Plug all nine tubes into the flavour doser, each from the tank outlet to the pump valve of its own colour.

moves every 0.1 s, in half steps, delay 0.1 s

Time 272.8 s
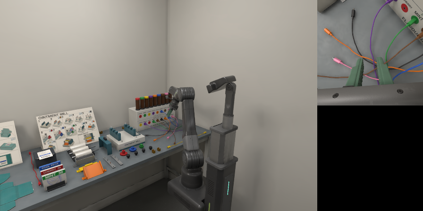C515 R522641668456589494485500599024e549569579

R511508439500464500500
R511508439500464500500
R511510439500464500500
R512512441500464500500
R511516442499464499500
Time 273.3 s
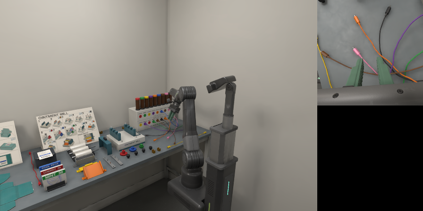C515 R525643653460589481455499589024e550567574

R511518442499464499500
R512520444500464500500
R512522446500464500500
R512524446500464500500
R512528449500464500500
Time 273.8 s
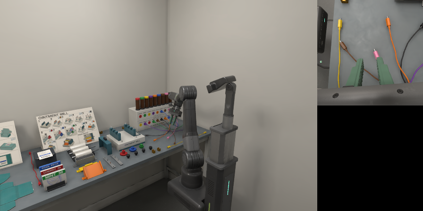C515 R528650636470589467425499566024e550565568

R512530449500464500500
R512532452499464499500
R512534455499464499500
R511536456500466500500
R511538456500466500500
